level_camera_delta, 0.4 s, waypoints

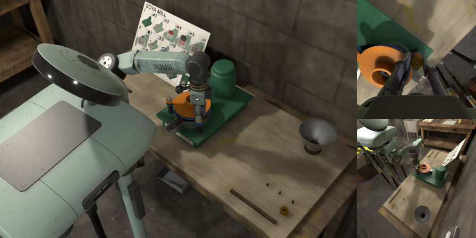R 26 1103 1076, 0 100 0, -16 0 -99, 27. Base. Camera 1285, -4 72 69, 100 5 0

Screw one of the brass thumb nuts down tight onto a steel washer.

R499500500500476500510 B500500500
